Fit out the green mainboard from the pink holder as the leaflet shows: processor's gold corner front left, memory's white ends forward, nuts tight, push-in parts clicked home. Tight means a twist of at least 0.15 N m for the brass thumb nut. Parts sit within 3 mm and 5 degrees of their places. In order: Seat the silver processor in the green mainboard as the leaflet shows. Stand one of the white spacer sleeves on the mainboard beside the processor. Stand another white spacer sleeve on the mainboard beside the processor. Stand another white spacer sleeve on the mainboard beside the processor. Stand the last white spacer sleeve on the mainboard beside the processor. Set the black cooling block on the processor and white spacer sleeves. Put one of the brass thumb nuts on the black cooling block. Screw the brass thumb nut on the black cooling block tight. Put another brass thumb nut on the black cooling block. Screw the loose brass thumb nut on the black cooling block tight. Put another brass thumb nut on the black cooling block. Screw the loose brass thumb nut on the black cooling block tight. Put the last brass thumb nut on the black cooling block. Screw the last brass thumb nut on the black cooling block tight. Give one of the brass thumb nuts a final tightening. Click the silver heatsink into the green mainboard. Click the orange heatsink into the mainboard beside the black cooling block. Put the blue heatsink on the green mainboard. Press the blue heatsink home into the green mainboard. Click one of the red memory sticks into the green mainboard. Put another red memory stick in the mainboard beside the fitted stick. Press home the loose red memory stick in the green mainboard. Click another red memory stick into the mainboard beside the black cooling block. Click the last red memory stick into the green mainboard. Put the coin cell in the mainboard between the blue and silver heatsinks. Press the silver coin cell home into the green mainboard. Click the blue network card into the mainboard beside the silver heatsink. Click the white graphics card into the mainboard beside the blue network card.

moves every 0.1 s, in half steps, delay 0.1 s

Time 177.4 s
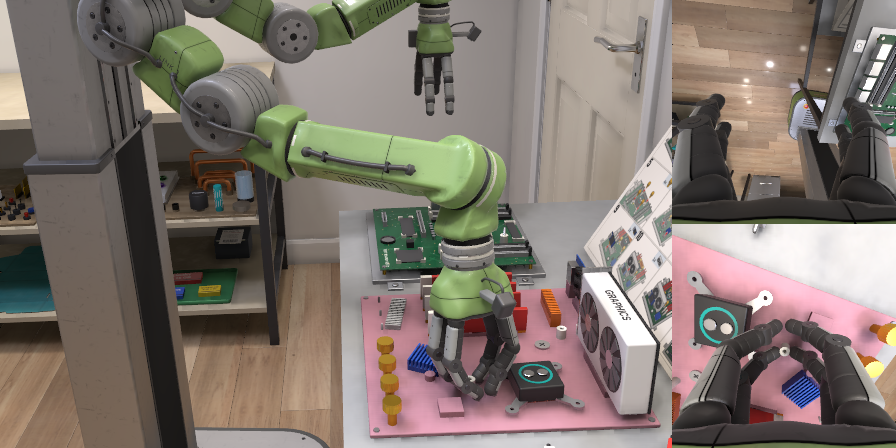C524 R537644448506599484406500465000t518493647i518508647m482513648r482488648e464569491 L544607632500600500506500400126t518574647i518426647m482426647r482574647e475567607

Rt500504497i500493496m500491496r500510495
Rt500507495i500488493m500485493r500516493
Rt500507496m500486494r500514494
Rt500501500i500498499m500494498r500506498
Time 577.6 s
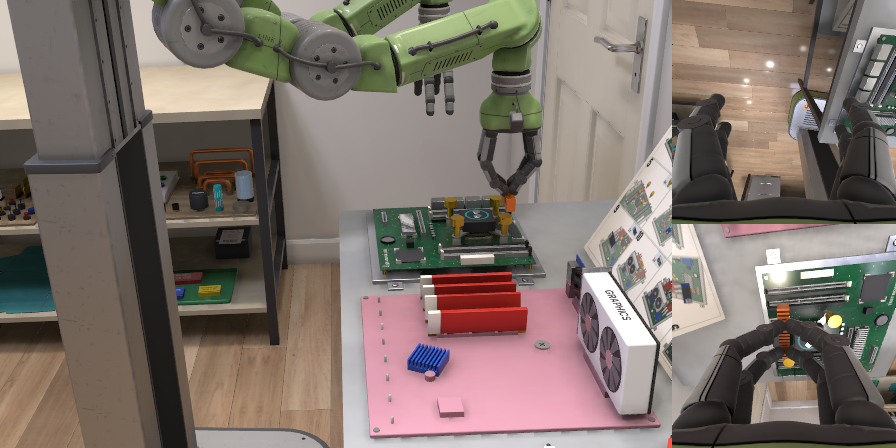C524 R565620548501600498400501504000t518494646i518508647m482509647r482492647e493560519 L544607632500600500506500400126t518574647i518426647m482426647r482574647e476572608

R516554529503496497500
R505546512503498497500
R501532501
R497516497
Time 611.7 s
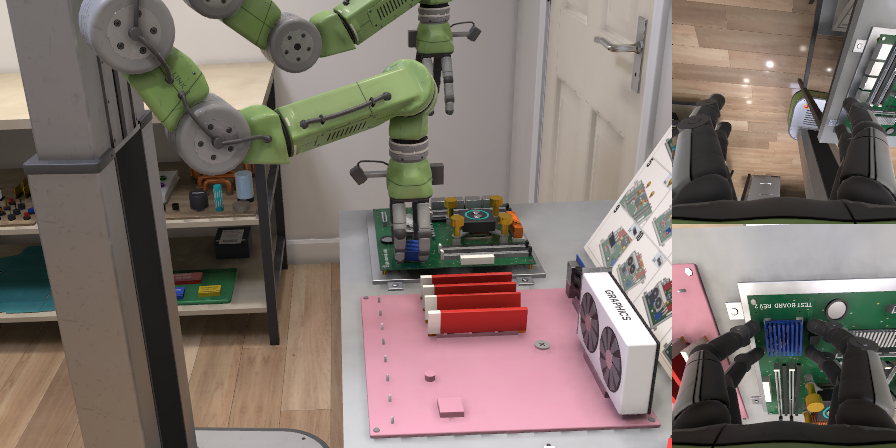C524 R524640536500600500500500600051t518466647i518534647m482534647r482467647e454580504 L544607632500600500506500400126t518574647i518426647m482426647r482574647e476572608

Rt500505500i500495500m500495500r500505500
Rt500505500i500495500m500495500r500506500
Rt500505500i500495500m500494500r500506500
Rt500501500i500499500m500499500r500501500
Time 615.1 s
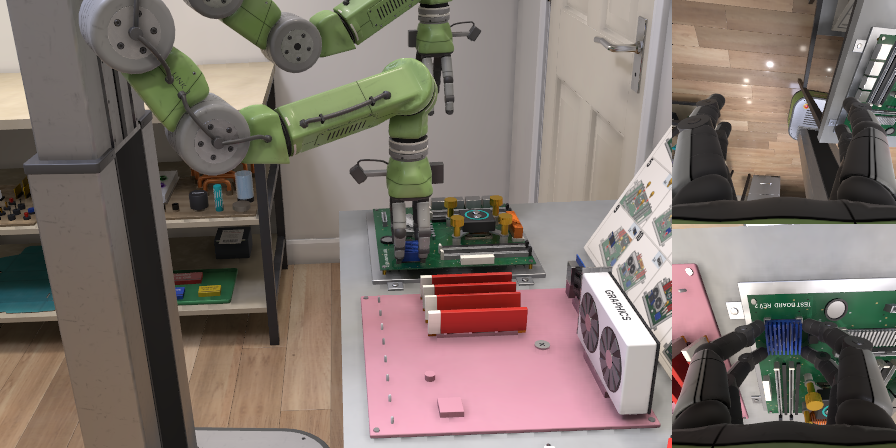C524 R524640536500600500500500600041t518472646i518528646m482528646r482471646e453580504 L544607632500600500506500400126t518574647i518426647m482426647r482574647e476572608

Rt500498500r500498500
Rr500498500
Rt500499500i500501500m500502500r500498500
Rt500499500i500501500
Rt500498501m500501501
hold
R499498499i500501500
R499490499
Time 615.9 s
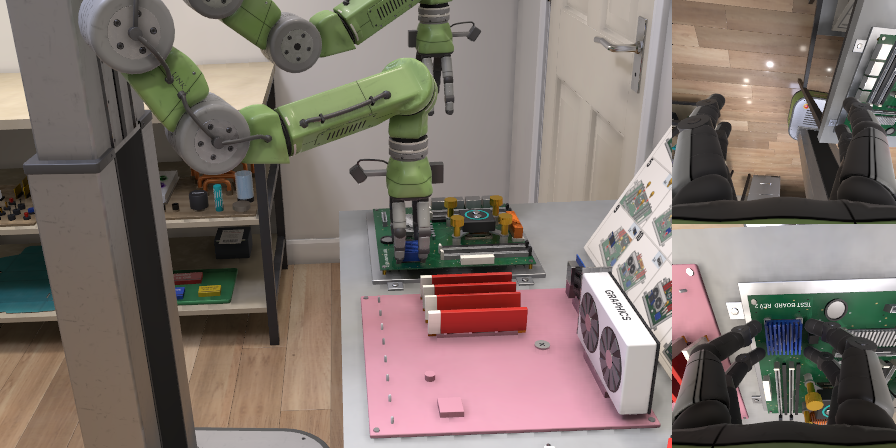C524 R524640536500600500500500600048t518468647i518531646m482532647r482469646e454580504 L544607632500600500506500400126t518574647i518426647m482426647r482574647e476572608

R499482499r500499501
R499484499
hold
Rm500501500
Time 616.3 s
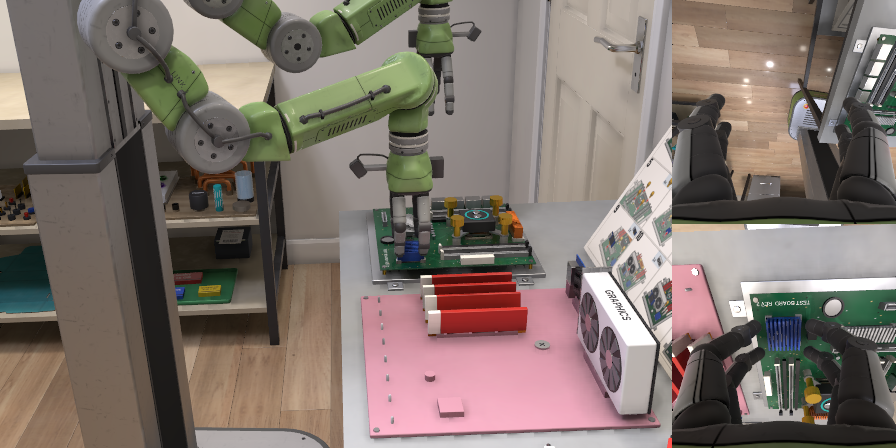C524 R524637536500600500500500600049t518467647i518532646m482532647r482468647e454580504 L544607632500600500506500400126t518574647i518426647m482426647r482574647e476572608

R497500500
Ri500501501
Rt500489501i500511502m500511501r500489501
Rt500464499i500534500m500534499r500466499
Rt500448491i500555490m500555490r500444490
Rt500449481i500556481m500555482r500444481
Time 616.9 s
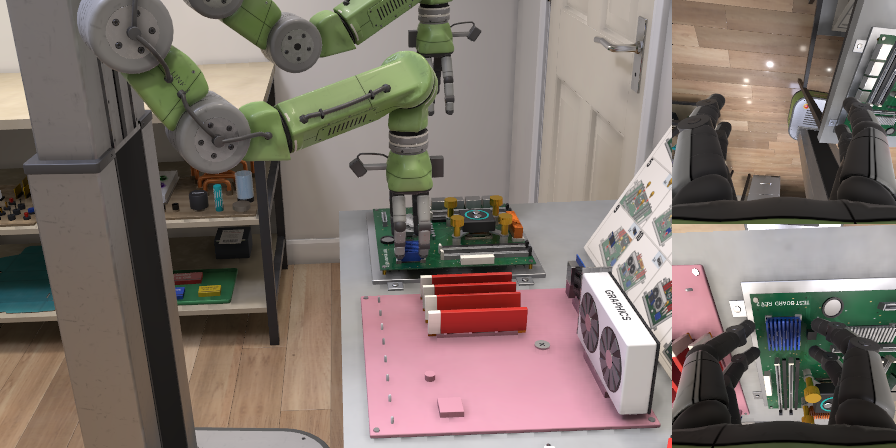C524 R524637536500600500500500600077t518453648i518545649m482545648r482455648e454580504 L544607632500600500506500400126t518574647i518426647m482426647r482574647e476572608

Rt500467481i500538481m500538481r500463481
Rt500484488m500518488r500483488
Ri500506495
Rt500492493
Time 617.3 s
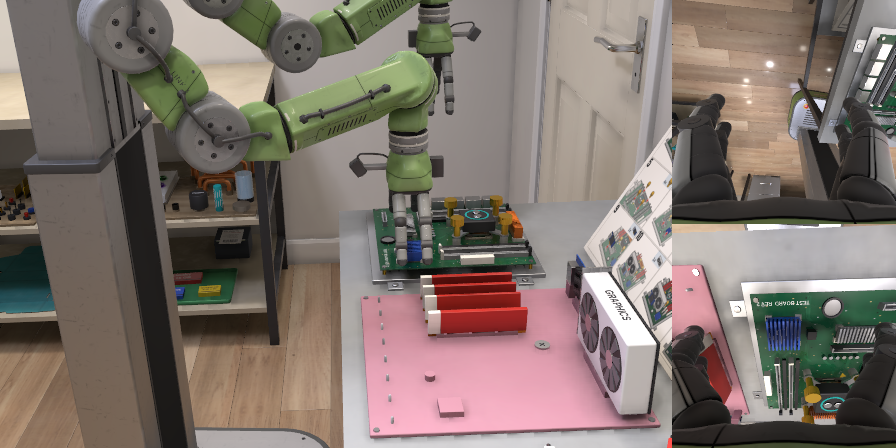C524 R524637536500600500500500600126t518406634i518601630m482600630r482400630e454580504 L544607632500600500506500400126t518574647i518426647m482426647r482574647e476572608

hold
R499498496500498500500t500503502i500497502m500497502r500503502
R501486486500492500500t500509507i500490506m500490506r500510506
R505476473500486500500t500512509i500487508m500487508r500513508
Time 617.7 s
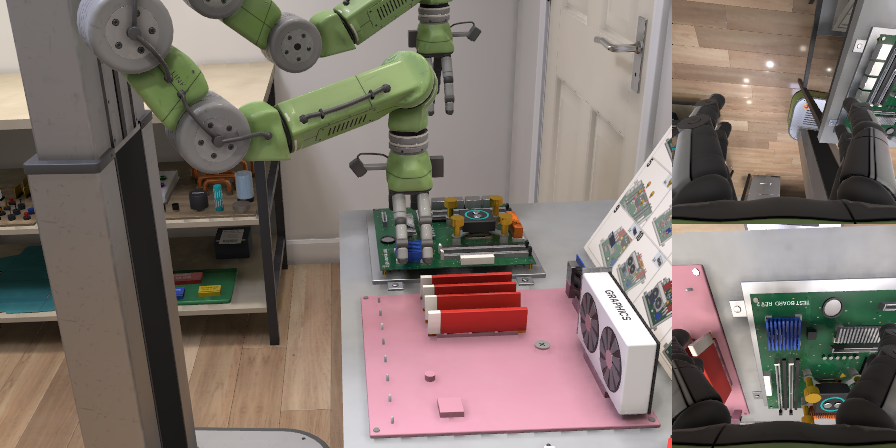C524 R524637536500600500499500600126t518399628i518601629m482601629r482399629e454580504 L544607632500600500506500400126t518574647i518426647m482426647r482574647e476572608

R509476457501476499500t500512509i500487508m500487508r500513508
R512482445501466499500t500511509i500489508m500489508r500511508
R512488442499462499500t500508507i500495504m500495504r500505504
R512492442499462499500t500503502i500495503m500495503r500505503
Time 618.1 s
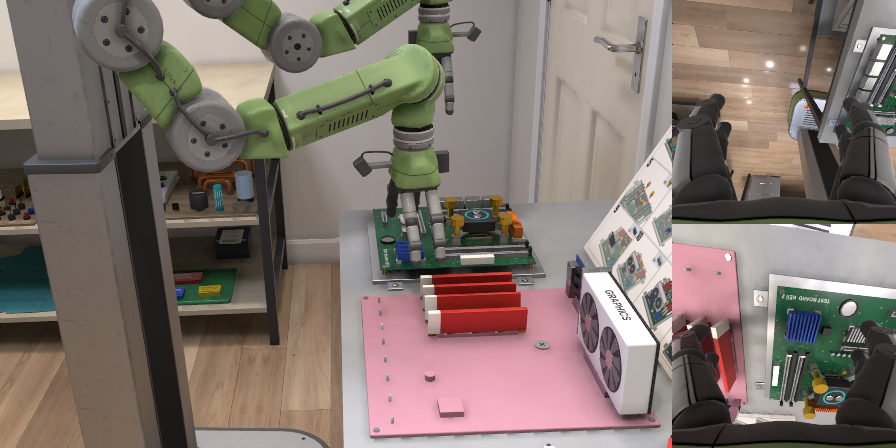C524 R526633528501600501483499599126t518414639i518587639m482587639r482414639e453579503 L544607632500600500506500400126t518574647i518426647m482426647r482574647e476572608

R511494447499462499500t500502500i500494503m500494503r500506503
R514494450500462497500t500508502i500485506m500485506r500515506
R512494451500462497500t500501500i500499501m500498501r500501501
R511496452500460497500t500505502i500492503m500492503r500508503
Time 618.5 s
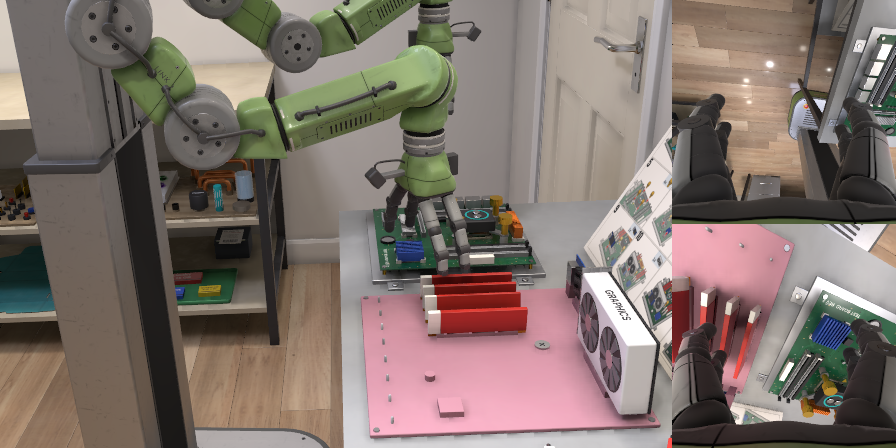C524 R529632517502600502456499590126t518420642i518578643m482578644r482422644e452577502 L544607632500600500506500400126t518574647i518426647m482426647r482574647e476572608

R512494454499462499500t500497500i500506498m500506498r500494498
R513494455499462499500r500495498
R513494455500462497500
R513496455500462497500t500499499
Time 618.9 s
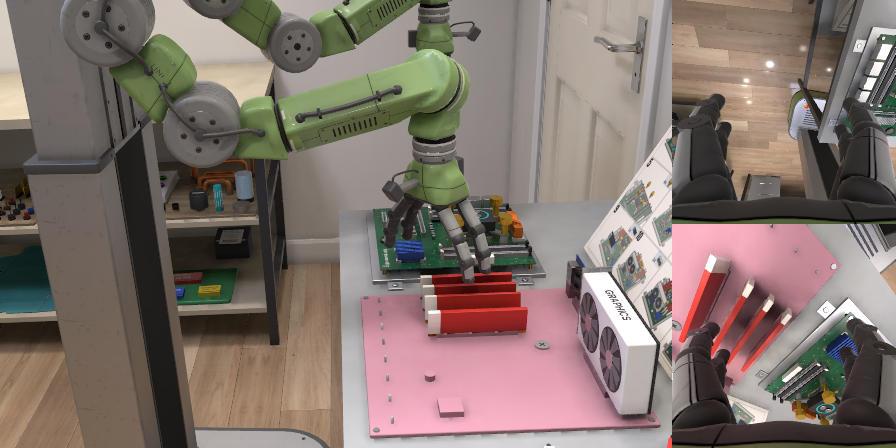C524 R531631507502600503433499574126t518420643i518579644m482578644r482422644e454576501 L544607632500600500506500400126t518574647i518426647m482426647r482574647e476572608

R513496455501462499500
R515494457501460499500
R513494455500460500500
R515494454499462499500
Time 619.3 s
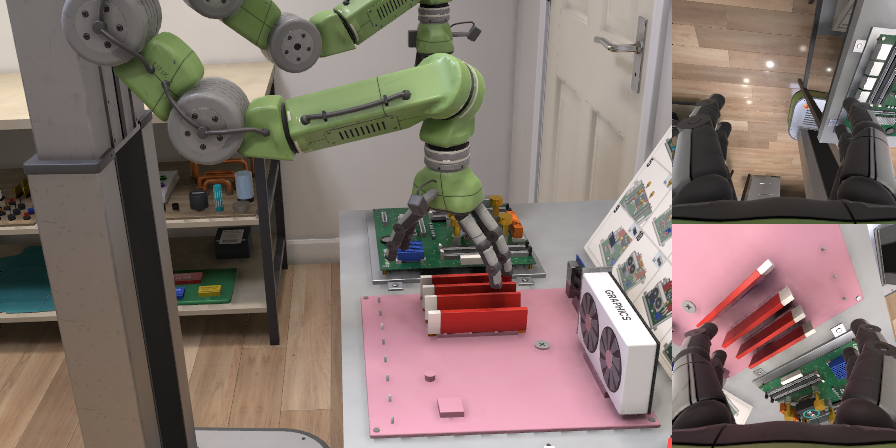C524 R535630498502600505415499553126t518419643i518581643m482580643r482419643e456575500 L544607632500600500506500400126t518574647i518426647m482426647r482574647e476572608

R516492453500462497500
R516494453501462499500
R516494450501462499500
R518494448501462499500
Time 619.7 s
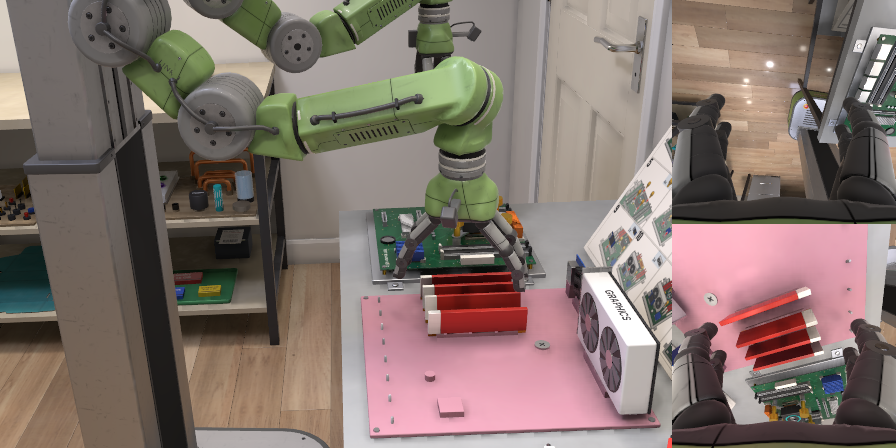C524 R538629489501600506404500527126t518419642i518581643m482580643r482419643e461573498 L544607632500600500506500400126t518574647i518426647m482426647r482574647e476572608

R516502447500464500500
R515512451500470500500
R508518471499482499500
R503520489499494499500
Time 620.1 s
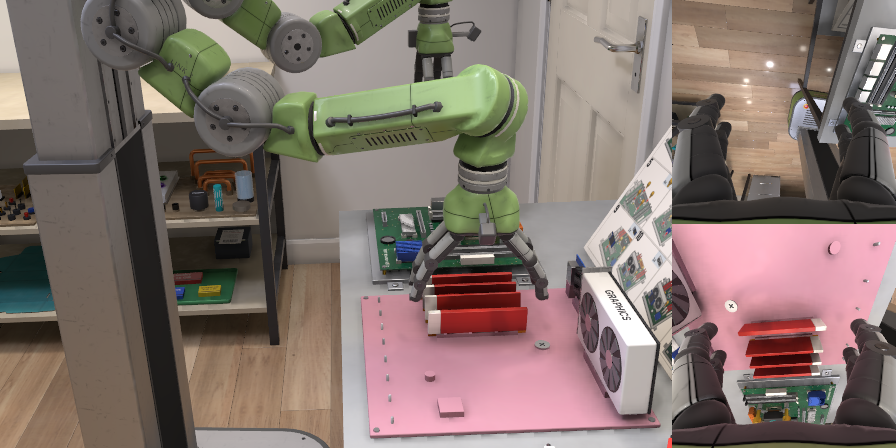C524 R542630478500600507400499502126t518419642i518581643m482580643r482419643e468571494 L544607632500600500506500400126t518574647i518426647m482426647r482574647e476572608

R499512499
R497504500
hold
hold
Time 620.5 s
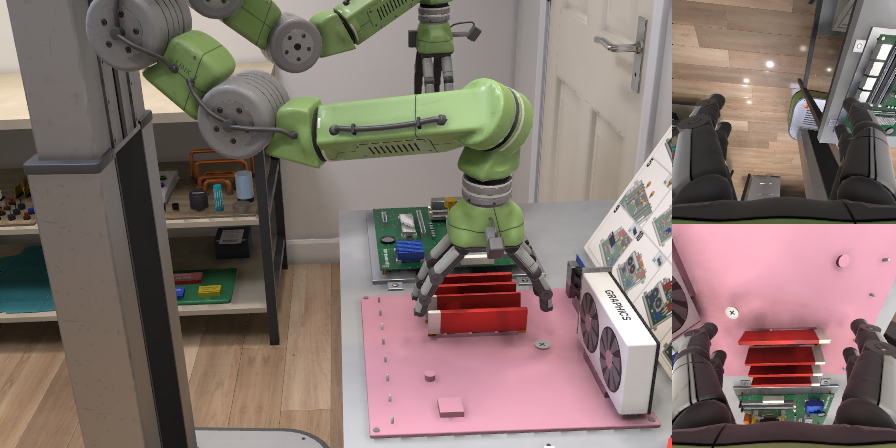C524 R542633477500600507400500499126t518419642i518581643m482581643r482419643e468572494 L544607632500600500506500400126t518574647i518426647m482426647r482574647e476572608

hold
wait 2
R499514501
R499530501
R499534501
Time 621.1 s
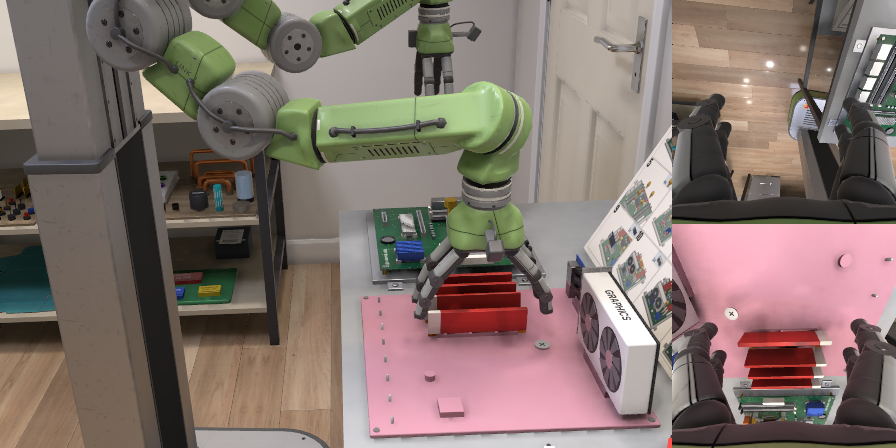C524 R542635477500600507400500500126t518419642i518581643m482581643r482419643e468572494 L544607632500600500506500400126t518574647i518426647m482426647r482574647e476572608

R499524501
R497512500
hold
R497500500
